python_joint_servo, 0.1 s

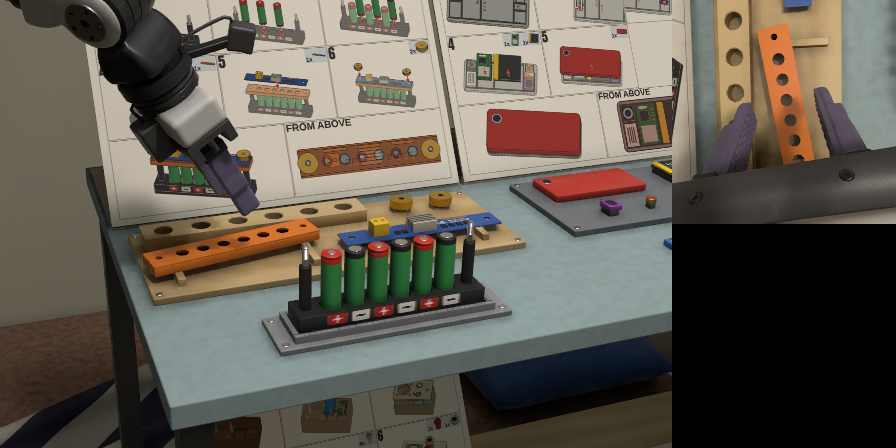R joints -84 103 90 135 105 63 -57, 673 90 83, 49 -1 -87, -3 -100 0, 50. Torso joints 615. Base. Camera 297 -695 438, 49 77 -41, 85 -53 1
arm.servo_j([-1.471, 1.806, 1.563, 2.363, 1.827, 1.095, -0.991])
arm.gripper.move(0.050)
torso.move(0.615)
base.move(0.000, 0.000, 0.000)

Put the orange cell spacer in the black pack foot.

arm.servo_j([-1.458, 1.761, 1.652, 2.369, 1.935, 1.075, -1.024])
base.move(0.000, 0.000, -0.001)
